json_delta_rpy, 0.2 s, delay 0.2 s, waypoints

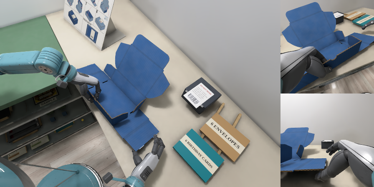R 496 -215 35, 60 55 -57, 80 -45 41, 78, tips 16 0 125, 21 93 126, 4 93 125. L 485 66 67, -31 -33 -89, -94 21 25, 0, tips 15 -41 122, 17 -53 123, 4 -54 124. Base. Camera 371 -274 644, 40 31 -86, 64 -76 2

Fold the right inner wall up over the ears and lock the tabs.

{"right": {"position": {"x": 13.4, "y": -1.2, "z": -0.4}, "grip": 0.80, "thumb": {"thumb_x": 0.6, "thumb_y": 0.5, "thumb_z": 0.0}, "index": {"index_x": 0.3, "index_y": -1.5, "index_z": -0.6}, "middle": {"middle_x": 0.0, "middle_y": 0.1, "middle_z": 0.0}}, "left": {"position": {"x": 0.1, "y": 0.2, "z": -29.9}, "rotation": {"roll": 0.0, "pitch": 0.1, "yaw": 0.5}, "thumb": {"thumb_x": 5.5, "thumb_y": -26.1, "thumb_z": -12.9}, "index": {"index_x": 2.2, "index_y": 16.2, "index_z": -8.0}, "middle": {"middle_x": 0.4, "middle_y": 8.1, "middle_z": -4.6}}, "base": {"forward": 0.2, "left": -0.2, "turn_left": 0.0}}
